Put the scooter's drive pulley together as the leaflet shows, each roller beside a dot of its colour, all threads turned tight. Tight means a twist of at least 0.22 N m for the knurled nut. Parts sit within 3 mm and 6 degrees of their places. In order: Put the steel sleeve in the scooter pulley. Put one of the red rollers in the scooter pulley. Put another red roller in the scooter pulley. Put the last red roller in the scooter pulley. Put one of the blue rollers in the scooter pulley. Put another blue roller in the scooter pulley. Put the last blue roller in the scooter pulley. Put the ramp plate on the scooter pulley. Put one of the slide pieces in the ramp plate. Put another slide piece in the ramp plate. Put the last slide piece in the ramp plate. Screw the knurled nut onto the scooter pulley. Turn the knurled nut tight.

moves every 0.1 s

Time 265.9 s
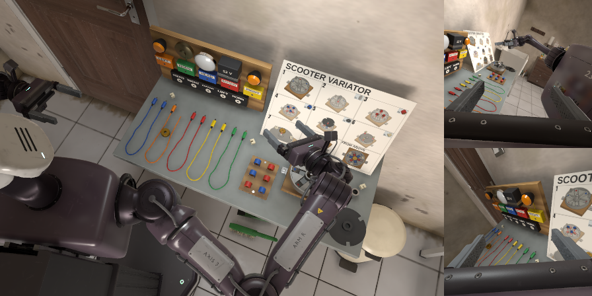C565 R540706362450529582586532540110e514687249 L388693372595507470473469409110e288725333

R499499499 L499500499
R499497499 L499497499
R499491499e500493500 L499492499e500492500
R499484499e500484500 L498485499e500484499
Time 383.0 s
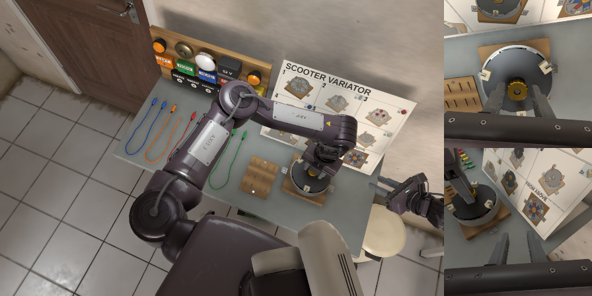C565 R618745332457566562582500557029e638661222 L572753344500600500586500450043e503656349

L498499499500446500500e504498499
L499499499500446500500e503500498
L498500500500446500500e503502499
L498499500500446500500e502501499
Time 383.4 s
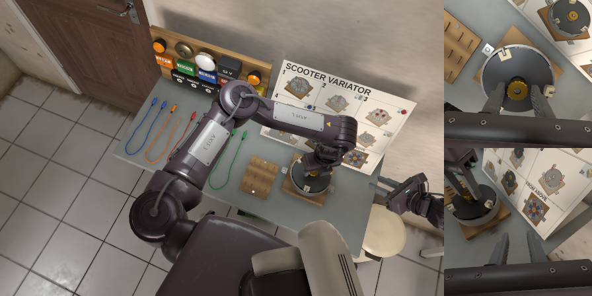C565 R618745332457566562582500557029e638661222 L572753344500600500596500529043e503655349

L498499500500446500500e503500499
L499499499500446500500e502501498
L499499499500446500500e504503499
L498500499500446500500e503502499
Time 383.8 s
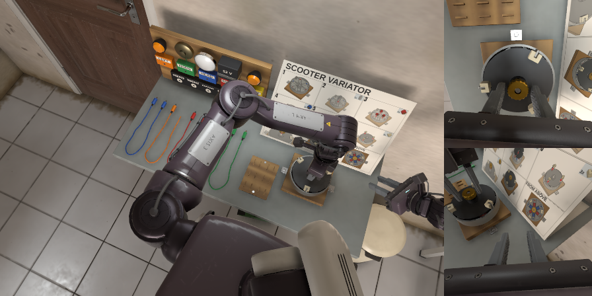C565 R618745332457566562582500557029e638661222 L572753343500600500543500590043e503656349

L498499500500446500500e502501499
L498499500500446500500e503500499
L498500499500446500500e503498498
L499499499500446500500
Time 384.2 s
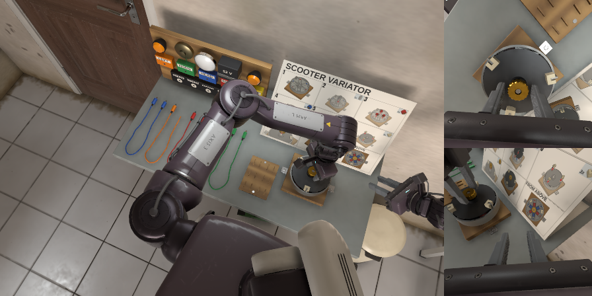C565 R618745332457566562582500557029e638661222 L572752344500600500462500593043e503655349

L499499499500446500500e500509499
L498500500500446500500
L498499500500458500500
L498500499500480500500
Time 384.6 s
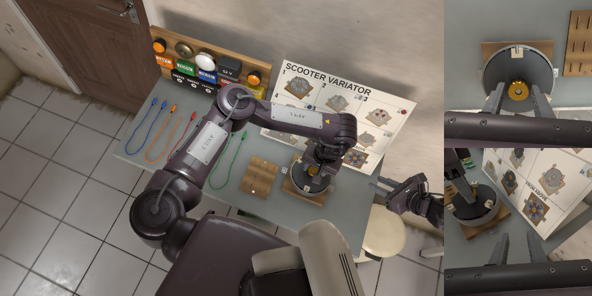C565 R617745332457566562582500557029e638661222 L572753344500600500412500548043e502660349

hold
L499499499
L499499499500501500481
hold
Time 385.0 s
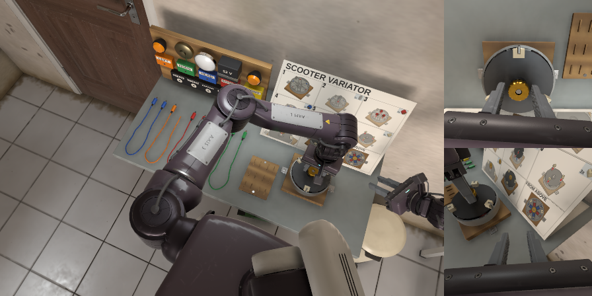C565 R618745332457566562582500557029e638661222 L572753343500600500412500547043e502660349

L498499500
hold
hold
hold
L499499499500512499500
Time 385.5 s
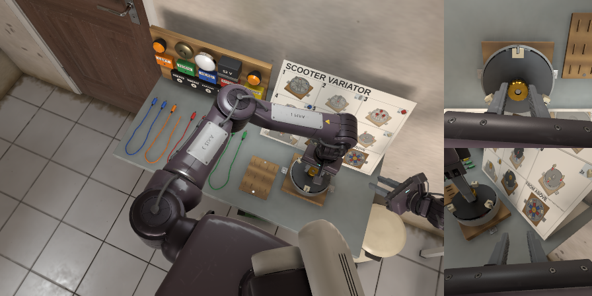C565 R618745332457566562582500557029e638661222 L572753344499600500412499548033e502660349

L499499499500534499500
L499499499500549500500e507488498
L499499499500553500500
L500499499500554500500e507485498
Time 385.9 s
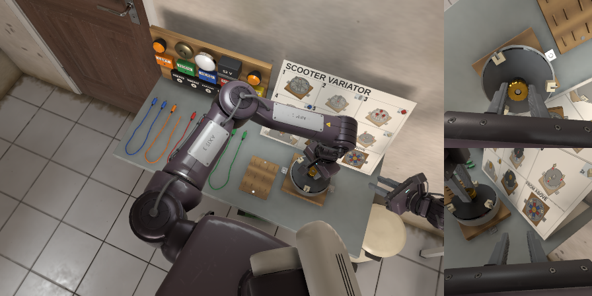C565 R618745332457566562582500557029e638662222 L572753344500600500458499591033e503656349

L500499499500555500500
L500499499500554500500
L500499499499554500500e506484496
L500499499499554500500
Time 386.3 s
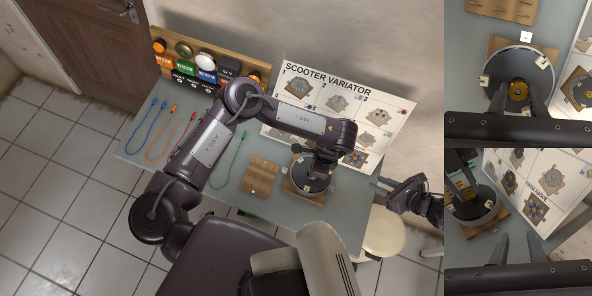C565 R618745332457566562582500557029e638662222 L572753344500600500539500592032e506649347

L500499499500554500500
L499499499500554499500e509485492
L499499499500554499500
L499499499500554500500e506491494
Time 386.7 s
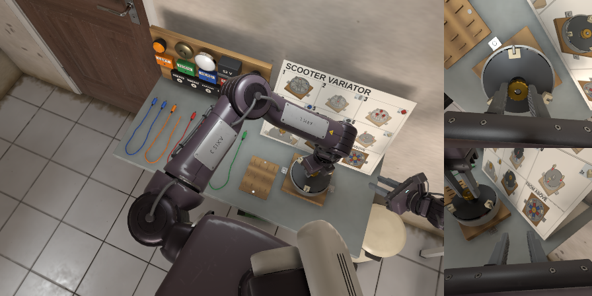C565 R618745332457566562582500557029e638661222 L572753344500600500594500533032e509641344

L499499499500554500500e503500498
L500499499500554500500e502502499
L500499499500554500500e503501498
L500499499500554500500e501500499
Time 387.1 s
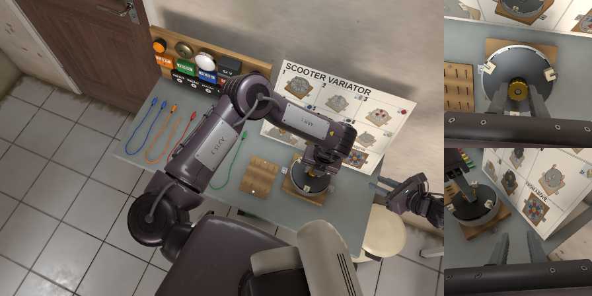C565 R617745332457566562582500557029e638662222 L572753344500600500588501453032e509640344

L499499499500554500500e501503500
L499499499500554500500e501504500
L499499499500554500500e502502499
L499499499500554500500e503501498
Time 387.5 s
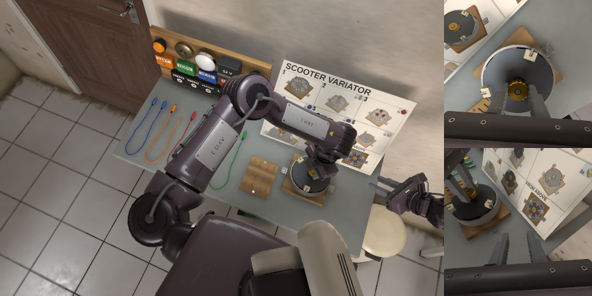C565 R618745332457566562582500557029e638662222 L572753344500600500525501403032e509640344

L499499499500554500500e503500498
L499499499500554500500e502502499
L499499499500554500500e502502499
L499499499499553500500e501503500
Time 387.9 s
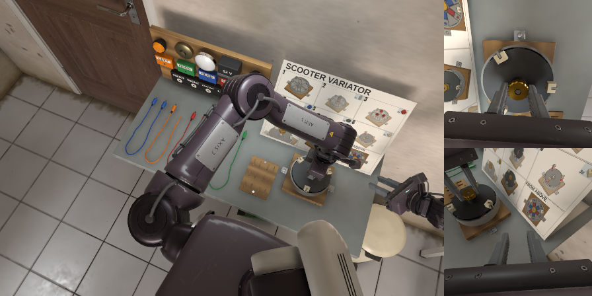C565 R618745332457566562582500557029e638662222 L572753344500600501446500416032e509640344

L499499499499554500500e503504499
L499499499500554500500e502502499
L500499499500554500500
L500499499500542500500
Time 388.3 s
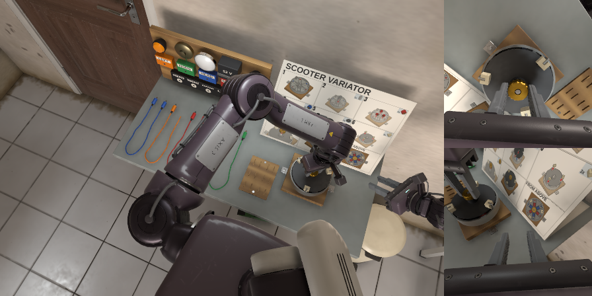C565 R617745332457566562582500557029e638662222 L572753344500600500401500483032e510639343

L499499499500520500500
hold
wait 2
L499499499500499500511
hold
